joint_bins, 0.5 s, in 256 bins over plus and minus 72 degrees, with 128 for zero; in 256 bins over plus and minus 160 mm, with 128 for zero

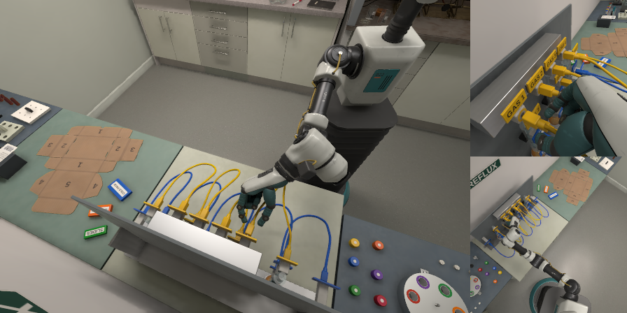R joints 65 19 72 -26 -92 90, 639 -505 1161, 66 -12 -74, -18 -98 0, 13, tips 14 28 124, 15 67 125, 7 44 69, -10 41 63, -22 40 56. Torso joints 313. Base. Camera 809 -524 1679, -57 -5 -82, -3 100 -4

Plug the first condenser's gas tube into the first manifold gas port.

126 129 132 132 127 125 3 128 130 128 129 124 128 128 128 128 128 128 128 128 128 128 128 128 128 128
